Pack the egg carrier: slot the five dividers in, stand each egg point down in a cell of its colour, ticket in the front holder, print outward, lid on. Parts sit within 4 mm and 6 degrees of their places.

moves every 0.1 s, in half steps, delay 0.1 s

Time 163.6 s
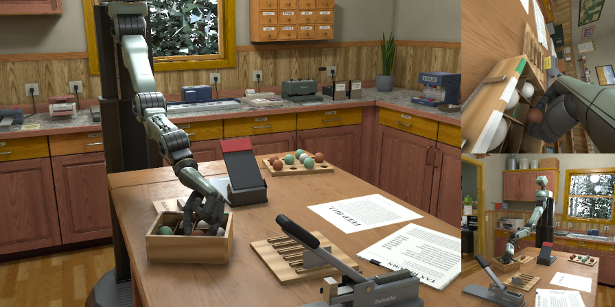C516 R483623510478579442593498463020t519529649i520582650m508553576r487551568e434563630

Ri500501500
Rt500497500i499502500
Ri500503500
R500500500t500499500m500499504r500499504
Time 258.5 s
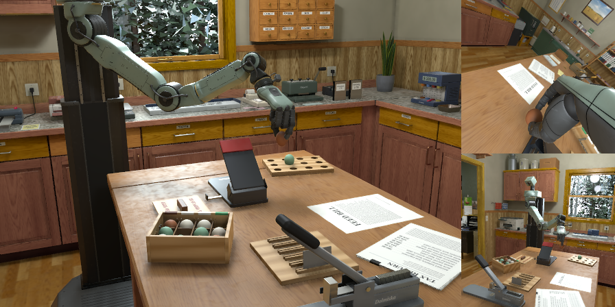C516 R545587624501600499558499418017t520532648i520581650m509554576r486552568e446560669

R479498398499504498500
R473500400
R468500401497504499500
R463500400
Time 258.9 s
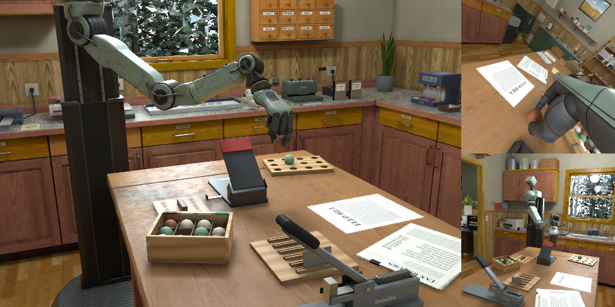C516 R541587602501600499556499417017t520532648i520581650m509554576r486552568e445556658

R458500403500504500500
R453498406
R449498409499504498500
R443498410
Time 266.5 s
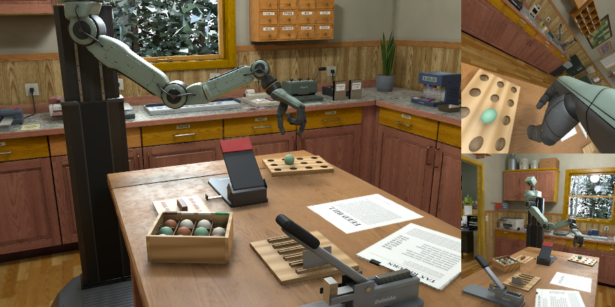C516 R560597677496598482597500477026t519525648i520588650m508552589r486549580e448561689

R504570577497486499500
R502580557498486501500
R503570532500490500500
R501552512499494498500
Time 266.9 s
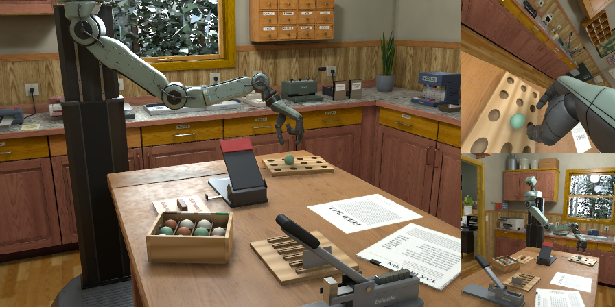C516 R560612692497598480599501487026t519525648i520588650m508552589r486549580e446563697

R498528501
R497508499502498499500
R500498500
hold
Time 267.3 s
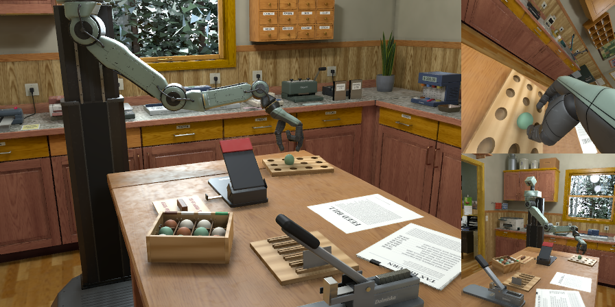C516 R560617693498598480599500489026t519525648i520588650m508552589r486549580e445564697

R500502500
R499520498498500501500
R496538498
R497542499
R498536501
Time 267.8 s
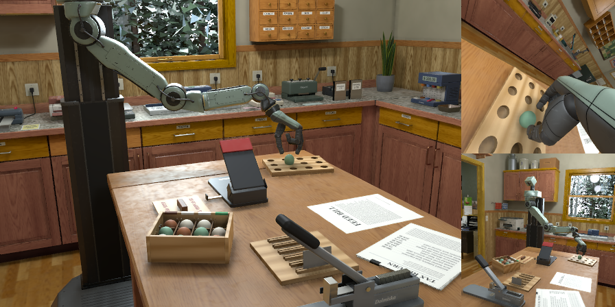C516 R560621693497598479599500489026t519525648i520588650m508552589r486549580e445565697

R500520500
hold
hold
Rt500501500i500498500
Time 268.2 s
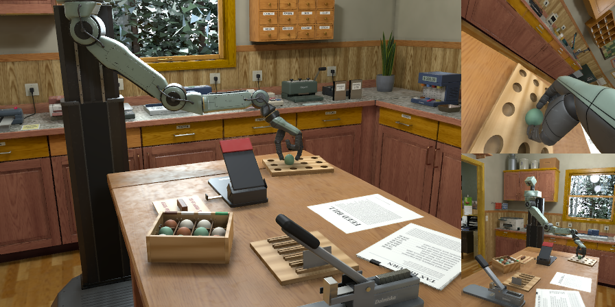C516 R560627693497598479599500489026t519525648i520588650m508552589r486549580e445565697

Rt500504500i500495500
hold
Rt500504500i500495500
Rt500503500i501495500
Rt500498500i500499500
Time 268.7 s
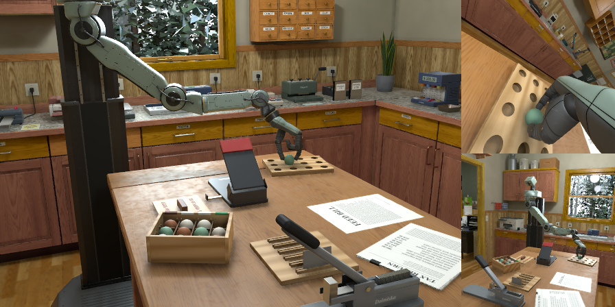C516 R560626693497598479599500489020t520529648i520583650m508552589r486549580e445565697

Rt500505499i501493498m500501499r500500499
Rt501513497i502486496m500500496r500500496
Rt502518496i503481495
Ri502483496m500500496r500500496
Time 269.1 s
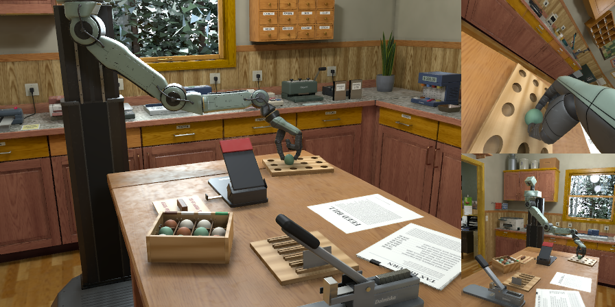C516 R560626693498598479599500489018t520530648i521581649m508552586r486549576e445565697

Rt501518496i502483496m500500496r500500497
Rm500500496r500500497
Rm500500496r500501497
R500496500i503482495m500500496r500501497
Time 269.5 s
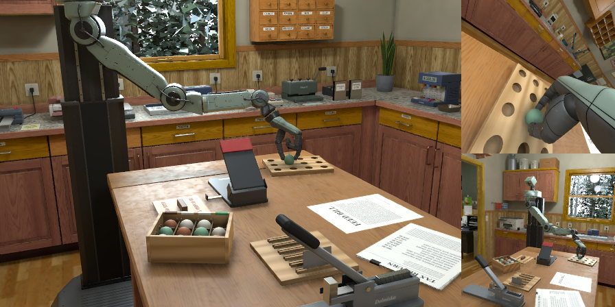C516 R560626693498598479599500489017t519530648i520581650m508552582r486549573e445565697

R500470500
R500442500t502517496m500500497r500501497
R498428501
R498424501498496501500m500501498r500501497
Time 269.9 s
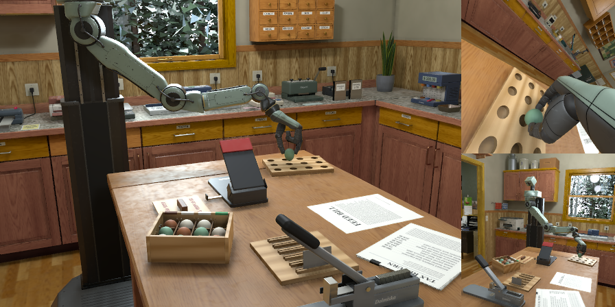C516 R560618693498598479599500489017t519530648i520581650m508552578r486550570e445565697

R498416501493478500500
R497408502486460500500
R490406507481452501500
R488404511482448498500
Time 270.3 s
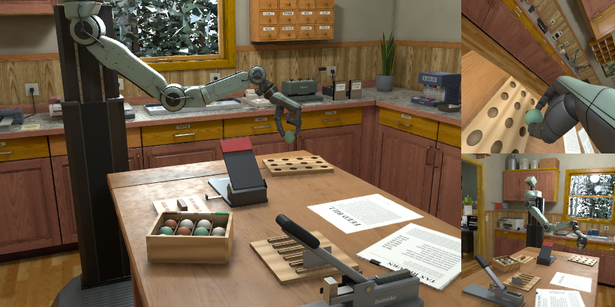C516 R560599693503596472600499509018t519530648i520581650m508553577r486551567e445565697

R485406513482448495500
R479408515482448495500
R470412520484448494500
R463416528484448491500
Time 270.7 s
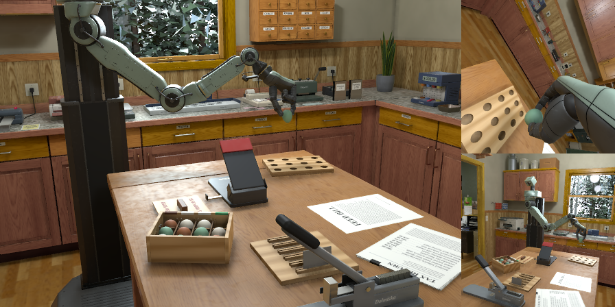C516 R555576697523590463586499551018t519530648i520581650m508553577r486551567e444566695

R453426534486448490500
R445438543486448490500
R435456550488448489500
R427474557491448487500
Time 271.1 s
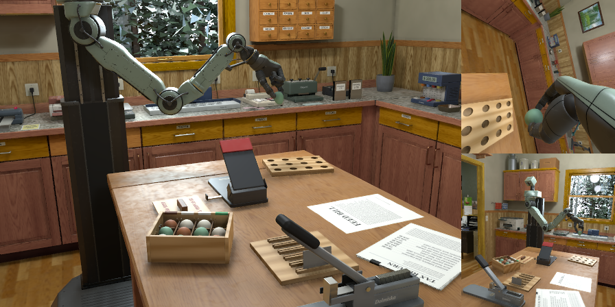C516 R546563705543584466563500578018t519530648i520581650m508553577r486551567e442568695

R424492559493450486500
R424500559491450484500
R423504558494448485500
R423504558497448485500
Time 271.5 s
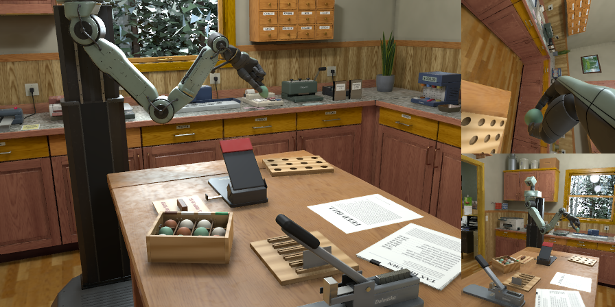C516 R531560718564575481529500596018t519530648i521581650m508553577r486551567e433577695

R431506552500452486500
R443504544501458487500
R466504525500474493500
R490504510
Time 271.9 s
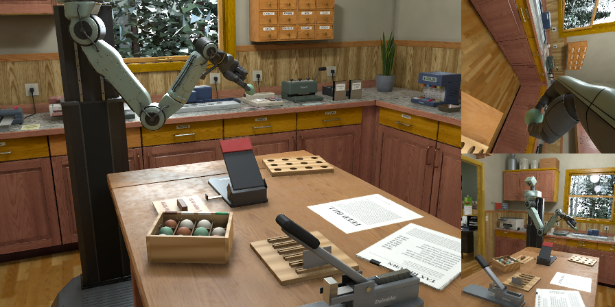C516 R517560729575567503496500600018t519530648i521581650m508553577r486551567e424583695

hold
hold
hold
hold
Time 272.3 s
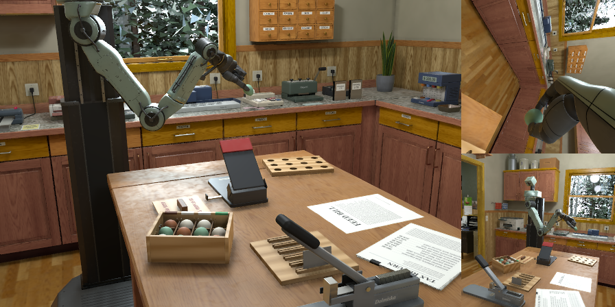C516 R517560730574567504495500600018t519530648i521581650m508553577r486551567e424584695

B500500499
B499500495
B499500490
B498500484
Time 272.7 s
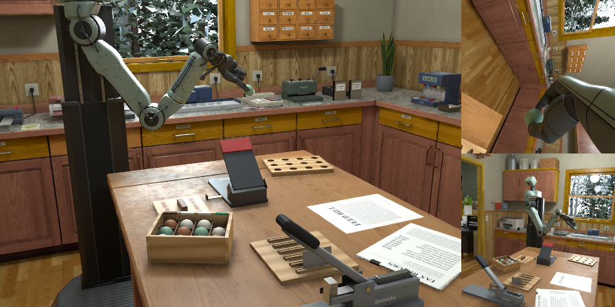C516 R517561729574567503496500600018t519530648i521581650m508553577r486551567e424584694

B497500478
R499498498 B497500473
B497500469
B496500465
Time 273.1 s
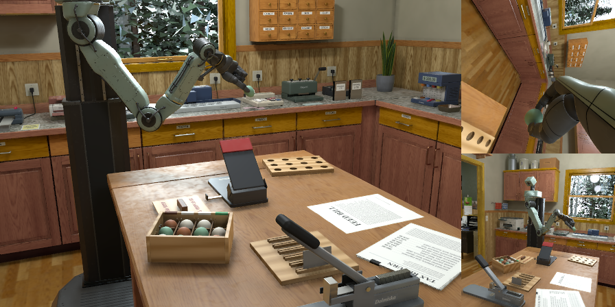C516 R517560719574567498503500600018t519530648i521581650m508553577r486551567e422584691

R499500498 B495500460
R499500498 B494500455
B494500451
B494500447
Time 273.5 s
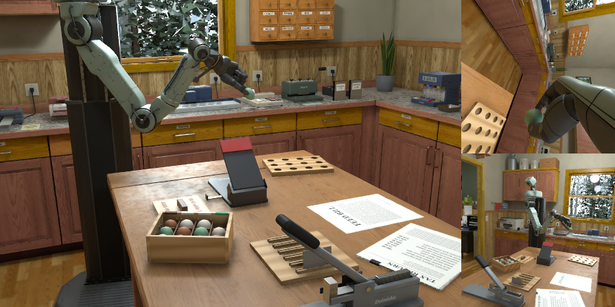C516 R516560701573567489515500599018t519530648i521581650m508553577r486551567e419584686

B493500444
B492500441
B492500438
B492500436
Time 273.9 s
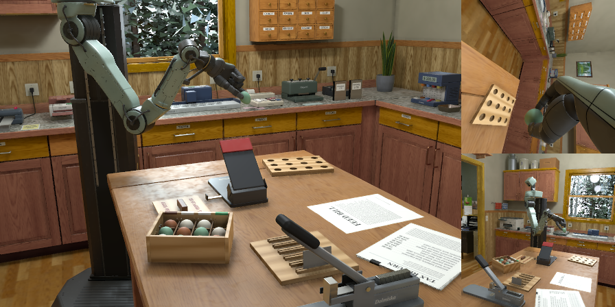C516 R512560677570567476532500595018t519530648i521581650m508553577r486551567e413584679

Rt503517496i502483495m500501499r500501500 B492501434
R499500498 B492501432
B492501431
B491501431
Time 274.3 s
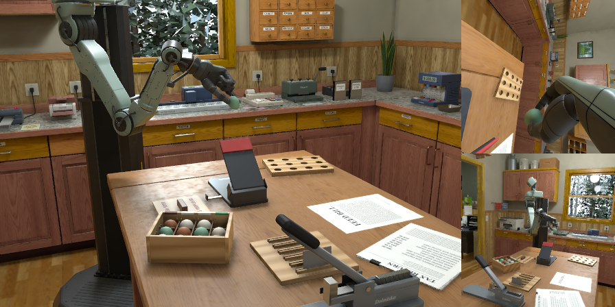C516 R501560650564567462551500586018t520530648i520580650m508554576r486552567e405584673

B491501430
B491501430
B492501431
R500500500500502500500 B492501432
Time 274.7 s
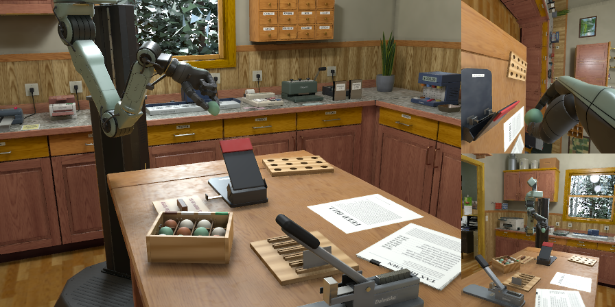C516 R483560625554567449568500573018t521530648i520580650m508554576r486552567e395584668

B492501433
B492501435
B492501437
B492501440
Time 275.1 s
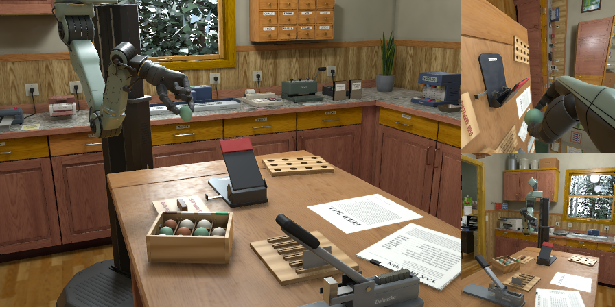C516 R463560605543567439582500557018t521530648i520580650m508554576r486552567e384584665

B493501443
B494501446
B494501449
B494501453
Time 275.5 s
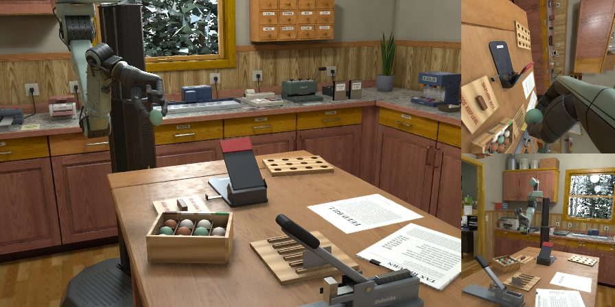C516 R442561592531567433591500542018t521530648i520580650m508554576r486552567e375584665

B495501457
Rt501518496 B496501461
B496501466
R500500500 B496500471
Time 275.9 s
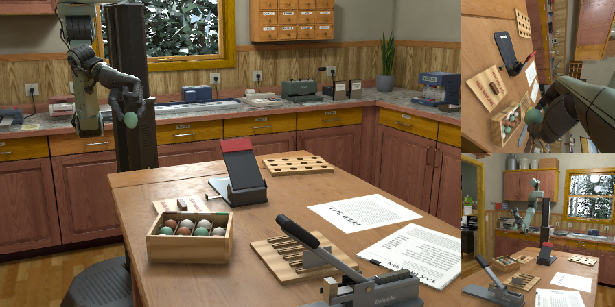C516 R426560585522567429595500530018t521530648i520580650m508554576r486552567e368584666

B497500476
R503498501 B498500480
B499500485
R501500502500498500500 B499500491
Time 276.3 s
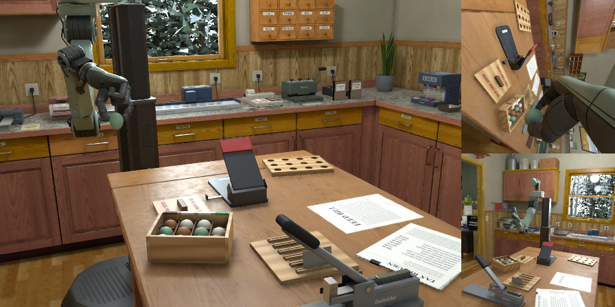C516 R417560582517567428597500523018t520530648i520581650m508554576r486552567e365584667

hold
B502500501
B506500506
B510501510
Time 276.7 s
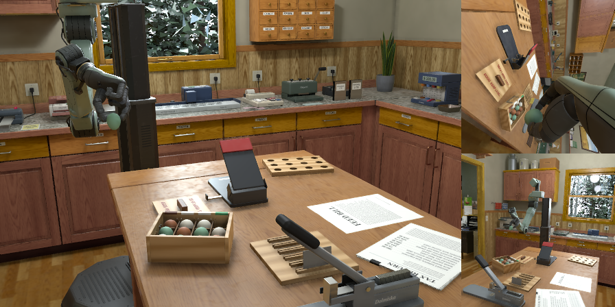C516 R416560582518567428597500524018t520530648i520581650m508554576r486552567e364584667

Rt500518495 B515501513
B519501516
B522501519
B526501522
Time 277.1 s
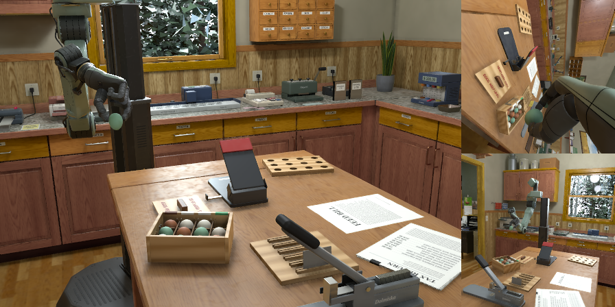C516 R418560581521567429596500529018t519530648i520581650m508554576r486552567e361584663

B530501526
R499500498 B534501530
R499500498 B537501534
B541501537
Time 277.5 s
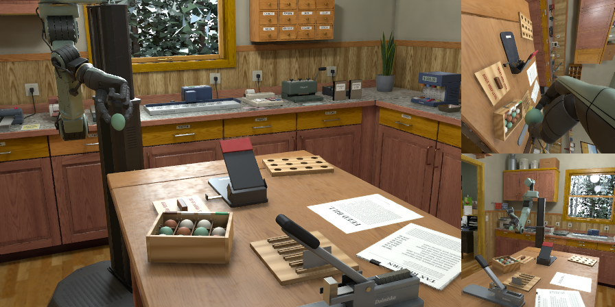C516 R420560578529567431592500538018t519530648i520581650m508554576r486552567e355584653

B544502541
B547502545
B550502547
R502500499 B553502550
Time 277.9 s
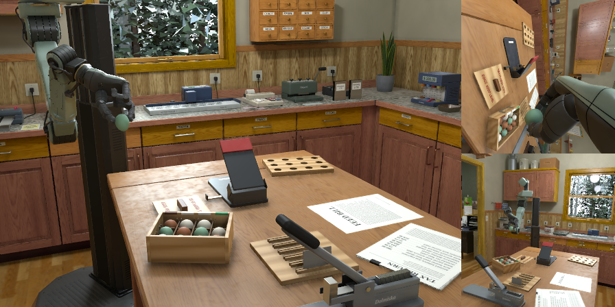C516 R424560575538567436586500551018t519530648i520581650m508554576r486552567e349584640

B555503553
B557503556
B559503557
B561504558
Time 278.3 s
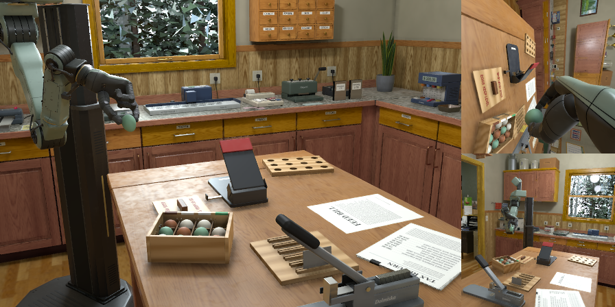C516 R428560572547567442578500563018t519530648i520581650m508554576r486552567e346584628

B563504560
B564504560
B565504562
B566504563
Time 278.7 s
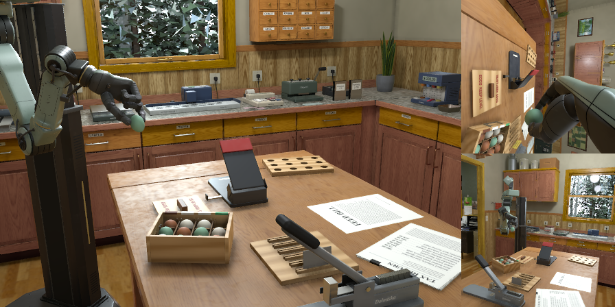C516 R435560570557567452564500576018t519530648i520581650m508554576r486552567e343584610

B566504563
B566504563
B566505563
B566504562
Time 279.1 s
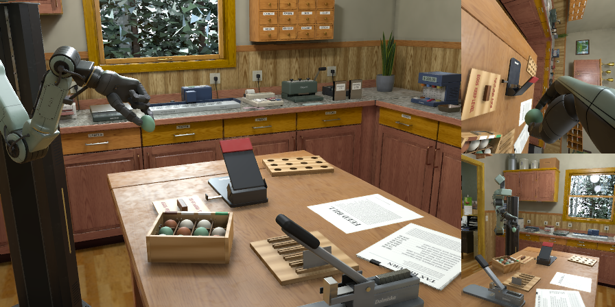C516 R442560569565567464548500588018t519530648i520581650m508554576r486552567e344584590

B566504560
B565504560
R500500500 B564504560
B563504558
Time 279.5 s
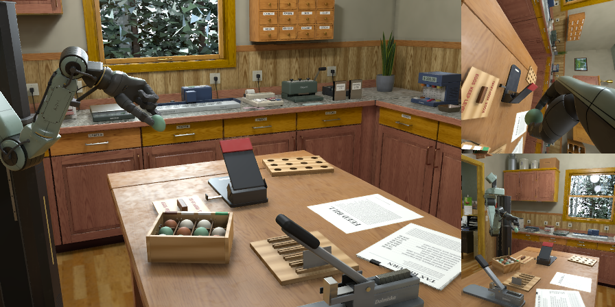C516 R449560569571567478530500596018t519530648i520581650m508554576r486552567e349584570

B561504557
B559504555
B557503552
B555503549
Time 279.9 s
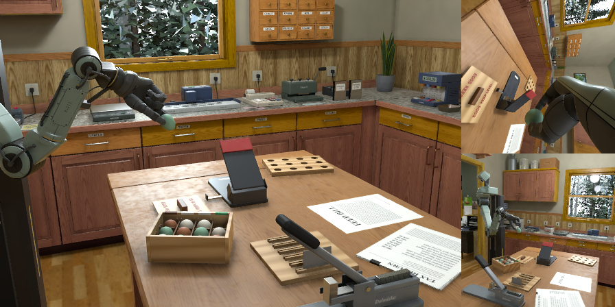C516 R455560572574567492511500599018t519530648i520581650m508554576r486552567e357584554

R500500500 B553503547
B550502544
B547502541
B544502540
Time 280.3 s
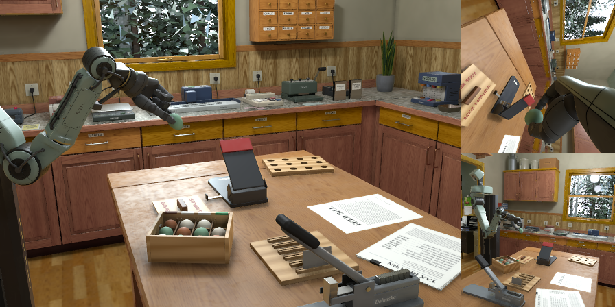C516 R460560573574567503496500600018t519530648i520581650m508554576r486552567e366584540

B541502536
B537501532
R500500500 B534501528
Rt503518496 B530501526
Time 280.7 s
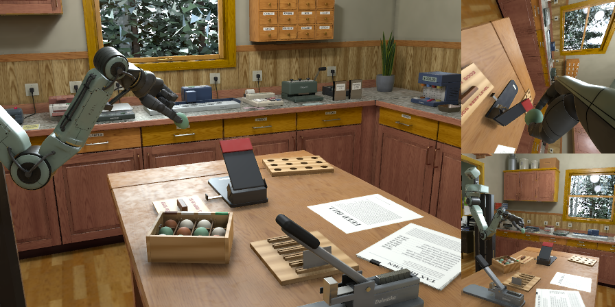C516 R464560575573567512484500599018t519530648i520581650m508554576r486552567e374584531

B527501523
B523500518
R499498498 B519500514
B514500512
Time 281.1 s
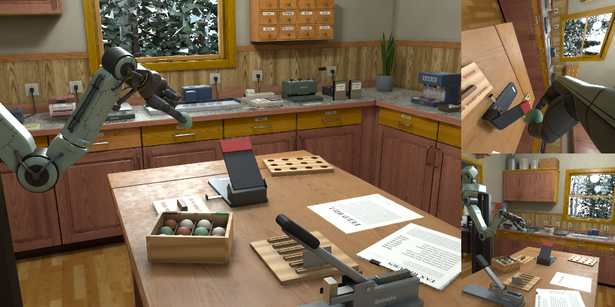C516 R467561576572567517477500597018t520530648i520581650m508554576r486552567e381584525

B510500510
B506500507
R499500503
hold
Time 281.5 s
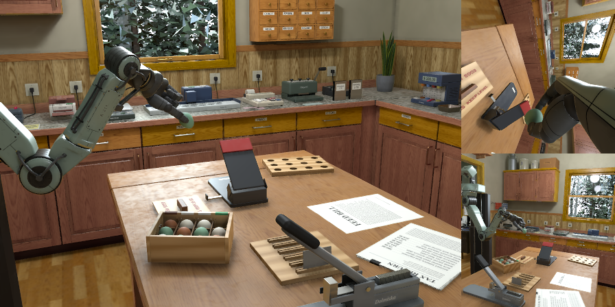C516 R468560576572567519475500597018t520530648i520581650m508554576r486552567e384584523

hold
hold
hold
hold
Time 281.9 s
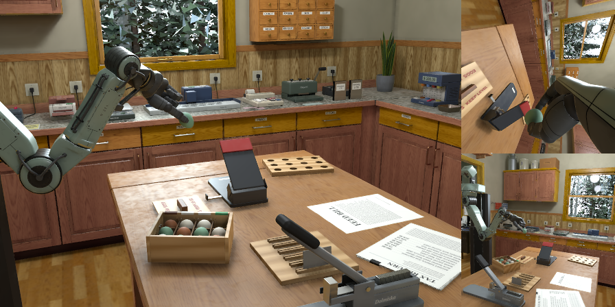C516 R467560577572567519475500597018t520530648i520581650m508554576r486552567e384584523

Rt501518495
hold
hold
hold
B503500502
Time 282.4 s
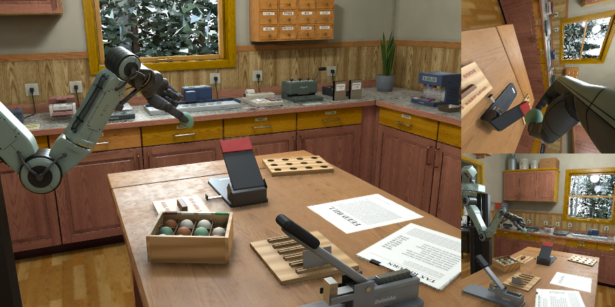C516 R467560577572567519475500597018t520530648i520581650m508554576r486552567e384584523

B510500509
B521500518
B532501526
R504500495 B541501533
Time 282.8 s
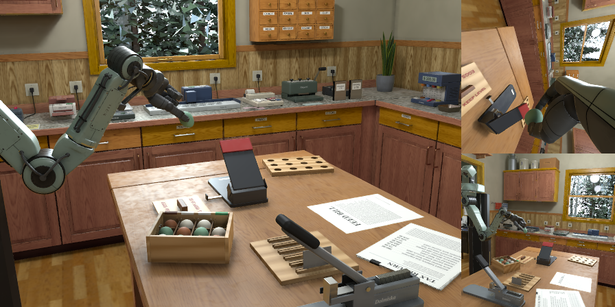C516 R468560579571567522470500596018t520530648i520581650m508554576r486552567e386584521

B549501539
R502500499 B554502545
B556502550
B557502549
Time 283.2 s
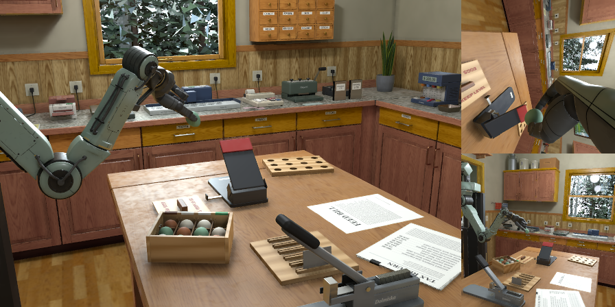C516 R473560580567567531458500591018t520530648i520581650m508554576r486552567e398584513

B555502548
B551502546
B545502541
B538501533
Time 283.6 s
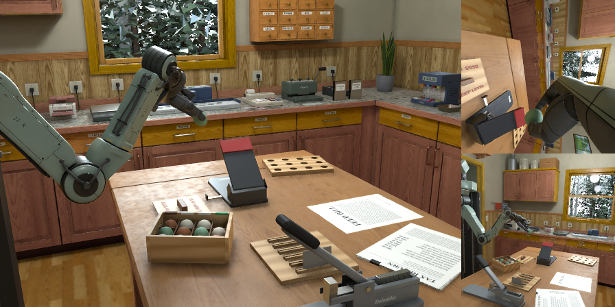C516 R478560582562567541446500584018t520530648i520581650m508554576r486552567e413584506

B528501524
B517500515
hold
R496498501
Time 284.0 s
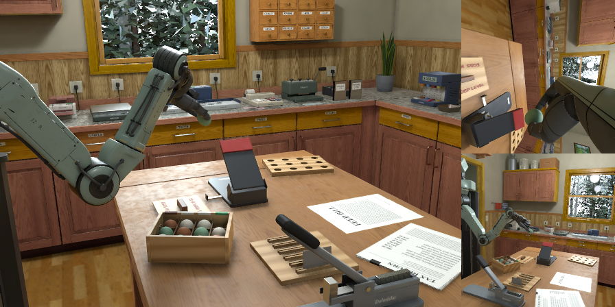C516 R481560583560567544440500580018t520530648i520581650m508554576r486552567e422584502

hold
hold
hold
hold
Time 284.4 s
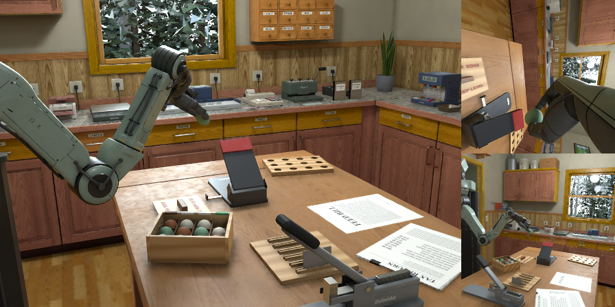C516 R480560583560567544440500580018t520530648i520581650m508554576r486552567e422584502

hold
R498500494
R509502457
R520504416500498500500
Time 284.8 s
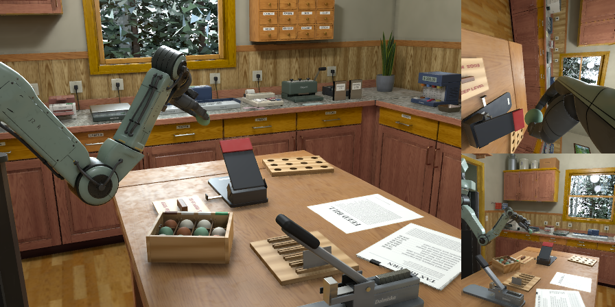C516 R480560582560567544440500580018t520530648i520581650m508554576r486552567e422584502

R525510395
R526518393500496500500
R524528397
R523538402499498498500t500518495i503483496
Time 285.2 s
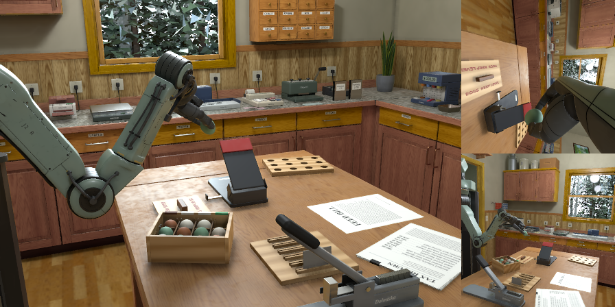C516 R485563560559566546438500579018t520530648i520581650m508554576r486552567e423587491

R522550408499498498500
R521562413
R517576423498498501500
R516586435
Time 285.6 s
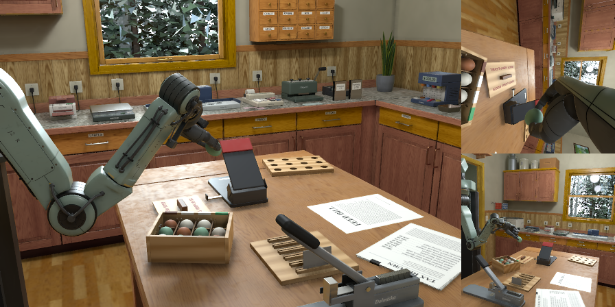C516 R490575540558566547437500578018t518531648i521581650m508554576r486552567e418591479

R512594450497498499500
R507598464499498498500
R504594478499498498500
R503584486
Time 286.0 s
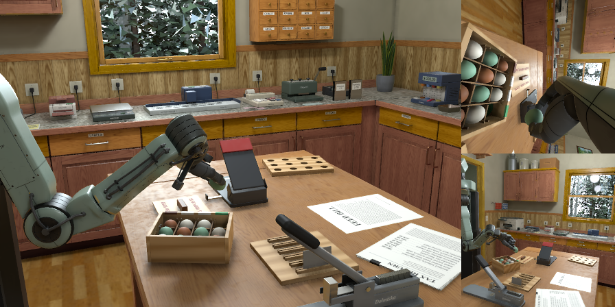C516 R492596530558566548435500576018t518531648i521581650m508554576r486552567e408596473

R501560494
R499538498498500501500t503517496
R500518500
hold
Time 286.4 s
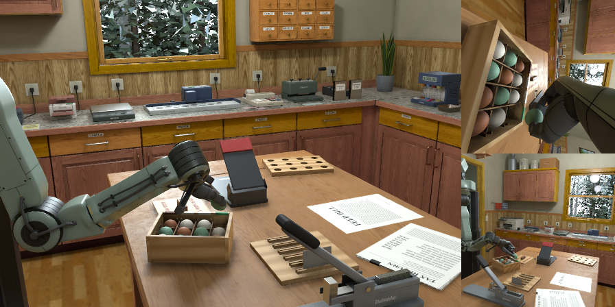C516 R492608529557566548435501576018t519531648i521581650m508554576r486552567e403597472

hold
hold
R501520497500498500500
R503542498501498502500
R503550498
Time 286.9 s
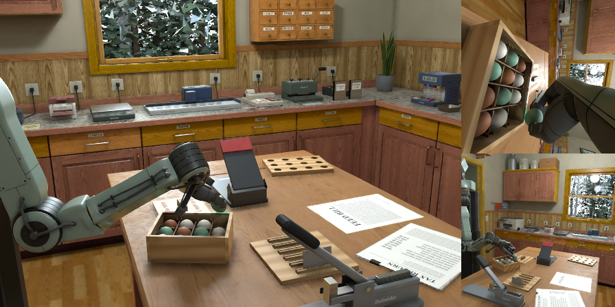C516 R492610529557566549435501576018t519531648i521581650m508554576r486552567e402597471

R502546499
R497536499
R497524499t502513497i501487497
R500512500t500504499i500495499
